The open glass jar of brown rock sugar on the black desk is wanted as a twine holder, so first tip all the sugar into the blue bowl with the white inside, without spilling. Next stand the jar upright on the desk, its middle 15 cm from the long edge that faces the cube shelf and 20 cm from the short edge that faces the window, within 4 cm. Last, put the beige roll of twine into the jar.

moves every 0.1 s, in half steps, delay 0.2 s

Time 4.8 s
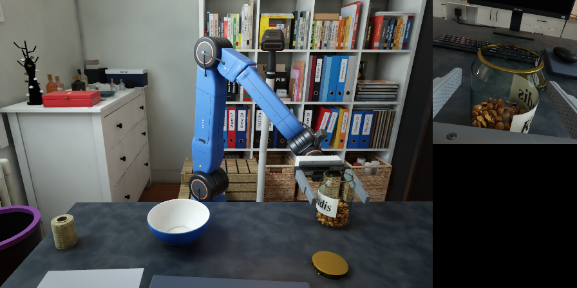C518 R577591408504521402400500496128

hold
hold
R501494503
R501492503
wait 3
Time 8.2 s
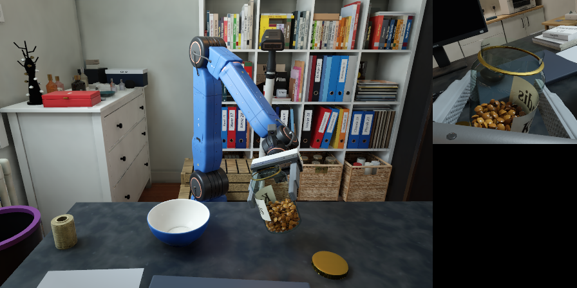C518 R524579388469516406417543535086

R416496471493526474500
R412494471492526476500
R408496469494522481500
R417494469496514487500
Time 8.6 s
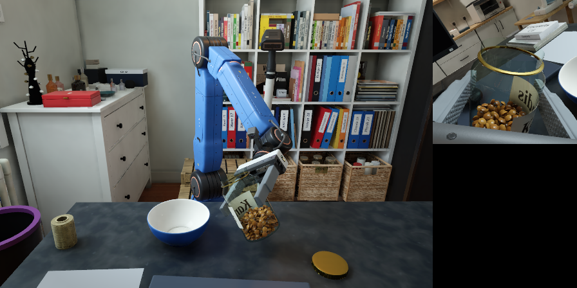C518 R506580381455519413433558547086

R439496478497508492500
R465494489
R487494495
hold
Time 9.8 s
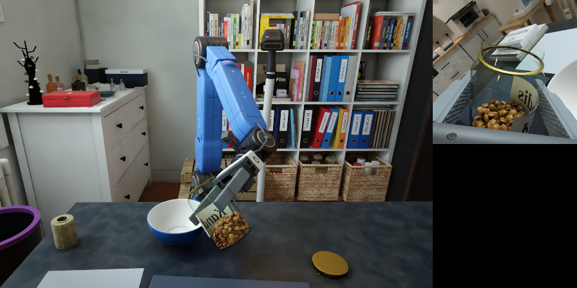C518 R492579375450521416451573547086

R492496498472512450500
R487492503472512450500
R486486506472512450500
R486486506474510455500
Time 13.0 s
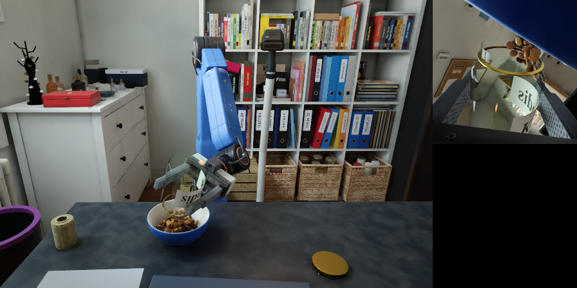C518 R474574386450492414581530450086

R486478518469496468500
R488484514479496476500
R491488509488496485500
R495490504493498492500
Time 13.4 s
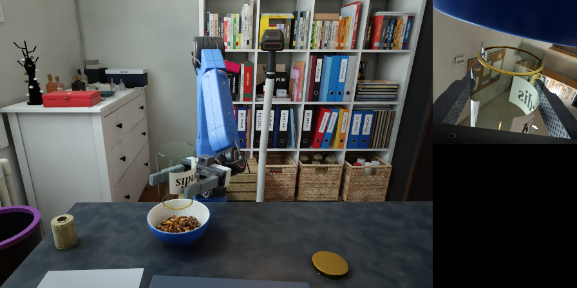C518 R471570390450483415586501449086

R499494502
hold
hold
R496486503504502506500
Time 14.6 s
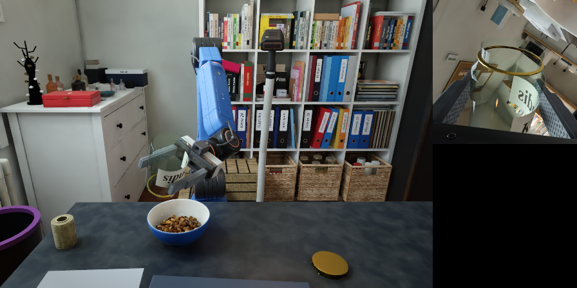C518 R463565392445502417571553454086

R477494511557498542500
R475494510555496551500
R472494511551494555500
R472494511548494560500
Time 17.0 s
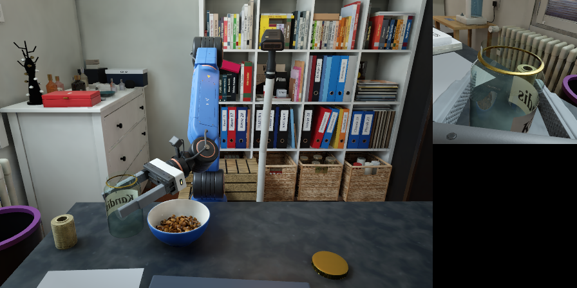C518 R435589399427521435434500575086

hold
hold
R501498503500500500521
hold
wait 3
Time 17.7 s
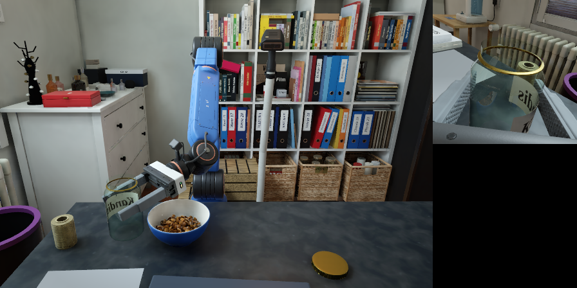C518 R435590399427521435434500575086

hold
R504494502500500500522
R511488510
R523478521501500498500
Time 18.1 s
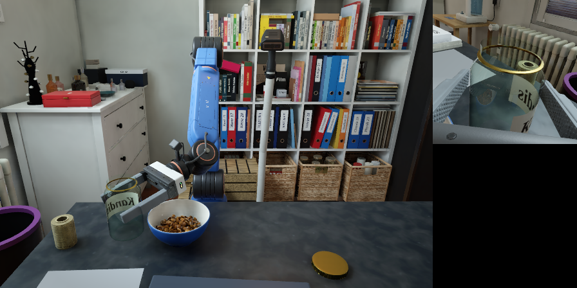C518 R435591399427521435434500575121

R538462535509500491500
R547448544515500483500
R549434545518500478500
R542434537520500479500
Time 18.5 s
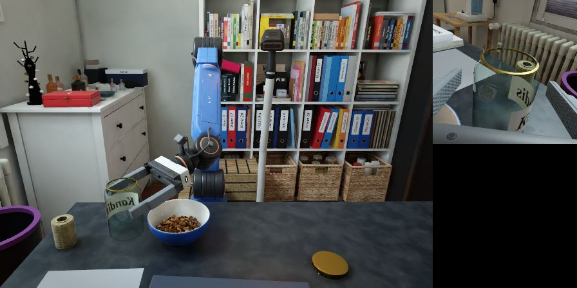C518 R441586404427527437434499575128

R530446524514498485500
R518464514506498492500
R507480508502500496500
hold
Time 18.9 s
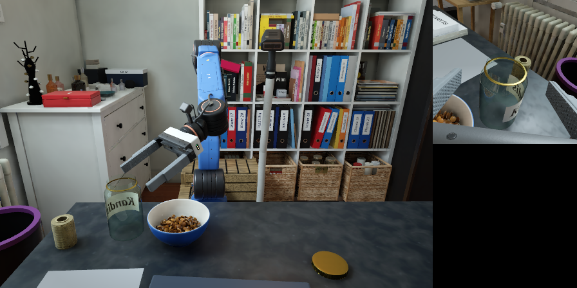C518 R448574411432543440434500575128

hold
R502494501
R497482501
R488468496504498497460
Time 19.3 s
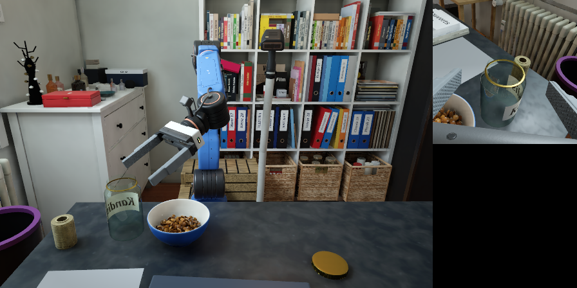C518 R449573411433544441434500575128

R467452490512496490460
R446442482518496482460
R430456475523494476500
R421480471530492473469
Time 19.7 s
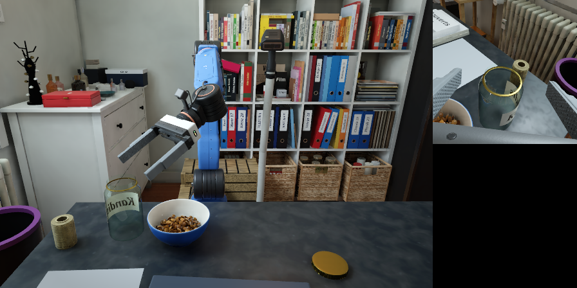C518 R444566410436551442433499574128

R414504470531490471500
R416524471531488471500
R422544473529490474500
R431556476525492477500
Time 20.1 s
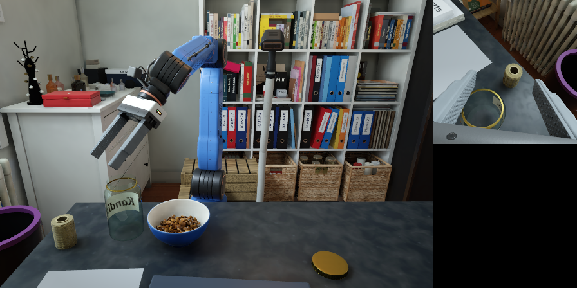C518 R427564403453574452428499569086

R451548482516496486500
R470532489507498495500
R488514496
hold
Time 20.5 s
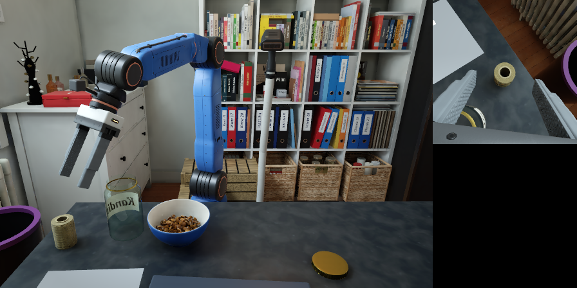C518 R414575398467587462424500565086

hold
hold
R501496503
R502496501500500500488
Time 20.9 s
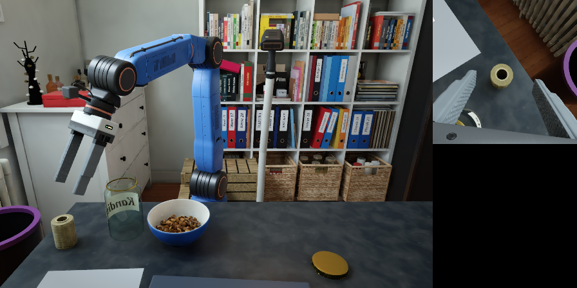C518 R413576398467587462424500565086

R501502498
R500514496
R497532492
R493546487
R490554484
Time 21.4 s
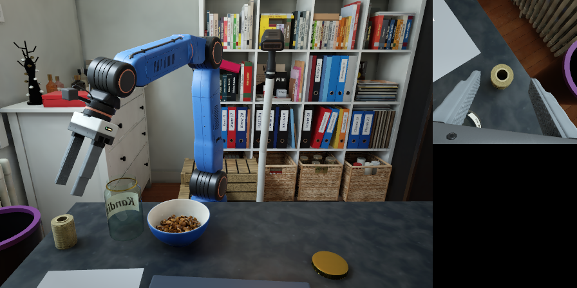C518 R412579397467587462424500565074

R489552481
R490544484
R491534487
R493520492
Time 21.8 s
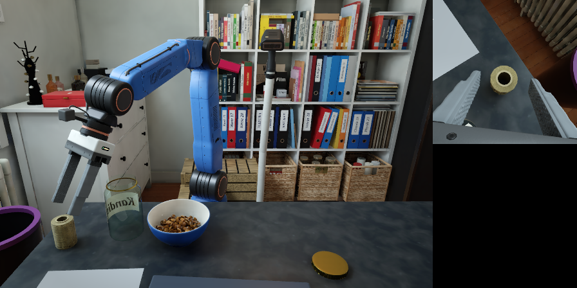C518 R410591393467587463424500565074

R496514495
R499506497
R500500500
hold
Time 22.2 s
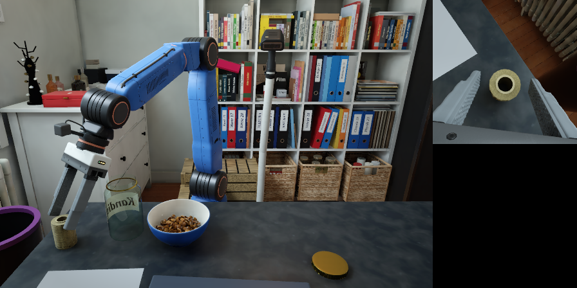C518 R409596391467587462424500565074

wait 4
R504494502
hold
hold
R502496501
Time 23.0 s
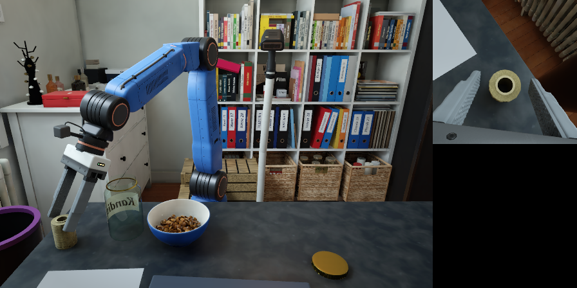C518 R409596391467587462424500565074

hold
R502496501498500499466
hold
hold
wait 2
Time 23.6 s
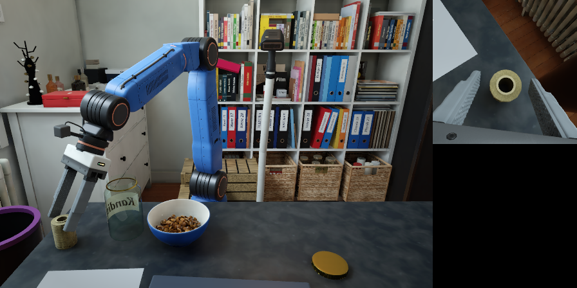C518 R409596391468587462424500565059

hold
R503490504501500503492
R507476504
R512454506500500500500
R521432508
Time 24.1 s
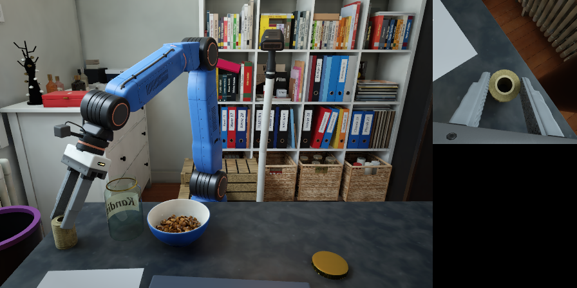C518 R409595391467586462424500565045

R526412511
R529400513
R531394514
R535392515500498500500
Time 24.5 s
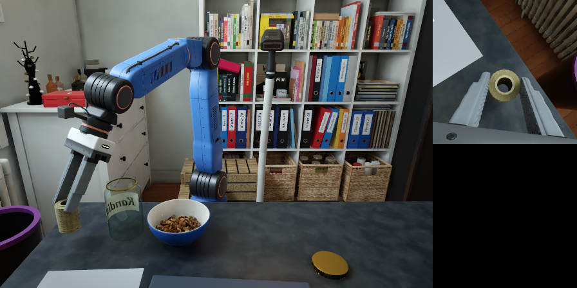C518 R413581393467587462424500565045

R545398518
R562412525
R577432530
R588458534500498500500
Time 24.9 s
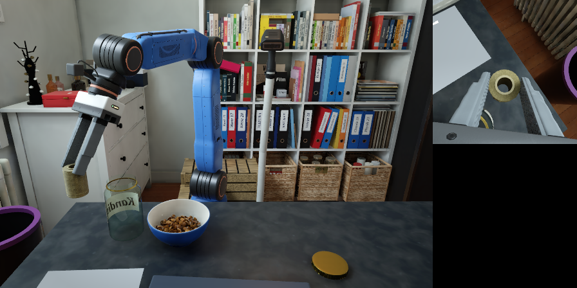C518 R421560396468587462424500564045

R583480531
R562492525
R536498514
R517498506
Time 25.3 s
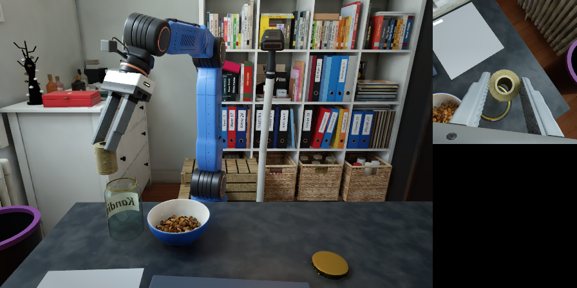C518 R438553402467586462423499564045

hold
hold
hold
R501504503
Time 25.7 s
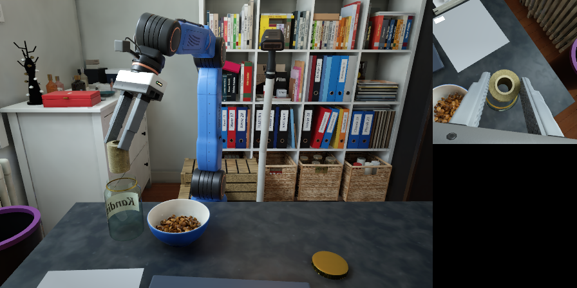C518 R441553403468587462423500564045

R501514503
R500530504
R501542503
R501550503498500499500
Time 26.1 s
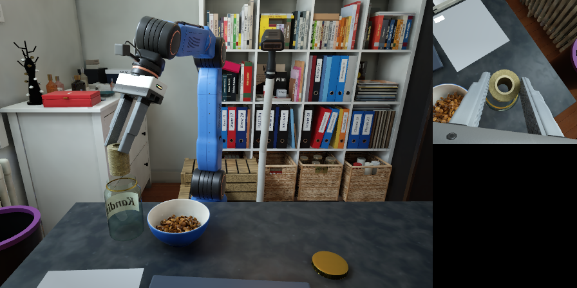C518 R441557403468587462423500564045

R502550501
R502542501
R504534502
R503522504
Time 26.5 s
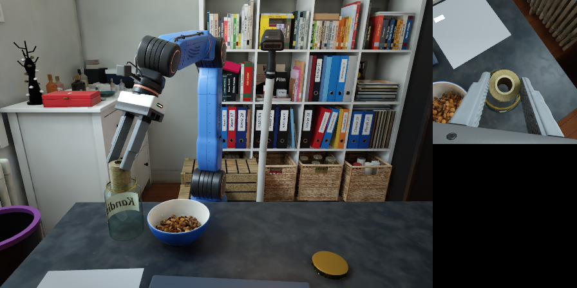C518 R441568403468587461423500564045

R501512503
R502504501
hold
hold
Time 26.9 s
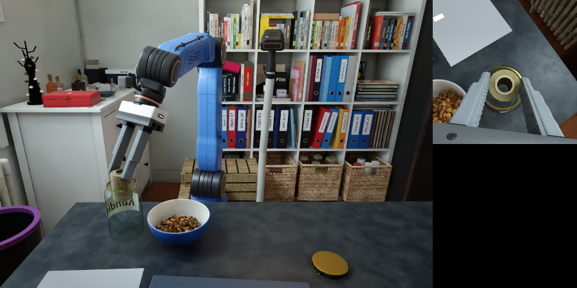C518 R441572404468587461423500564045

hold
R501494503500500500525
hold
hold
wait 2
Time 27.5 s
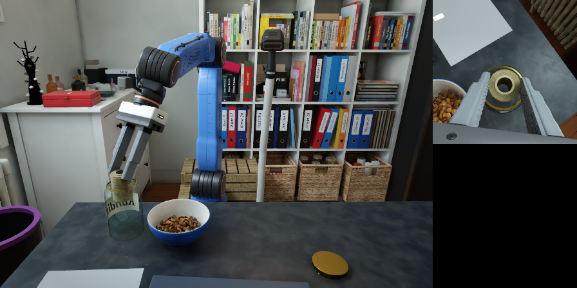C518 R441572404468587461423500564045

hold
hold
hold
R501490503499500502540
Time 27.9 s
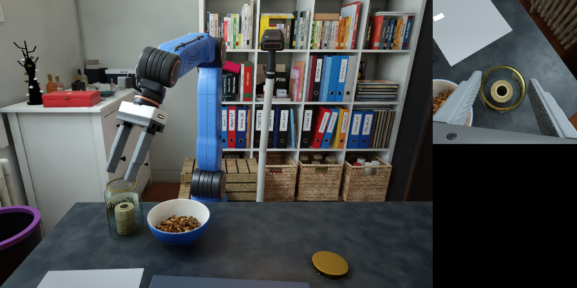C518 R441572404468587461423500564070

R503478504499500502540
R505456507500500500528
R509434509
R512418515
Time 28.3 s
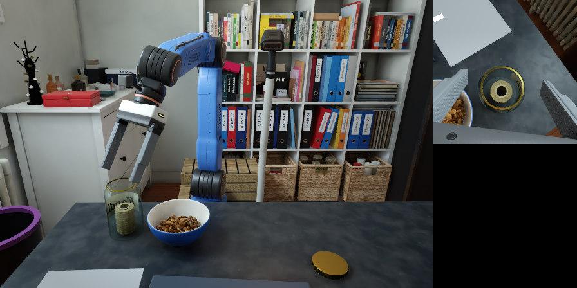C518 R441569404468586461423500564124

R518412523
R520410526
R522414527
R519430523
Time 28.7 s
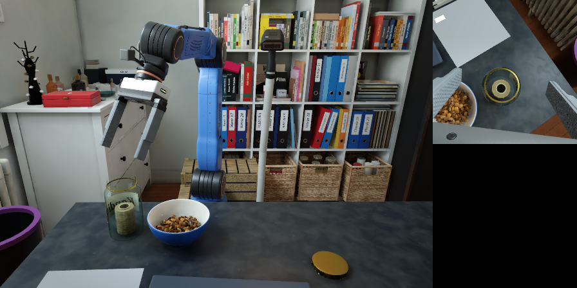C518 R444553407468586461423500564128

R516450517
R508470511
hold
hold
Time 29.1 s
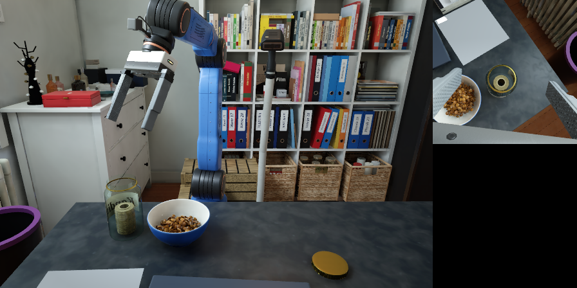C518 R447540411468587461423500564128

hold
hold
hold
hold
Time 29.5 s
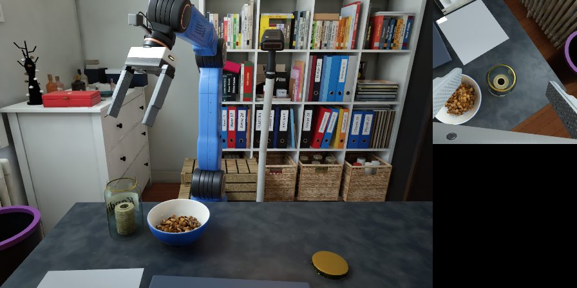C518 R447540411468587461423500564128

hold
hold
hold
hold
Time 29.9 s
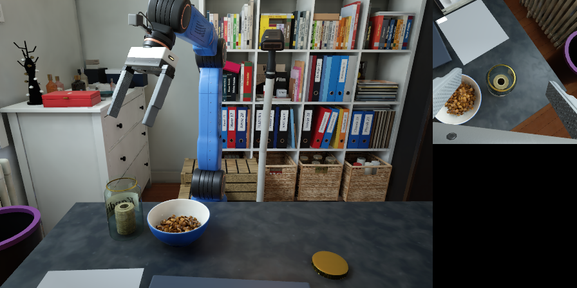C518 R447540411468587461423500564128

hold
hold
hold
hold
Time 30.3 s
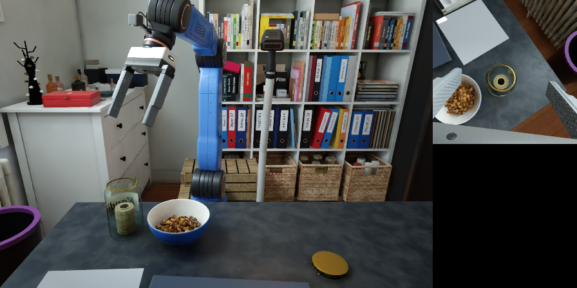C518 R447540411468587461423500564128

done
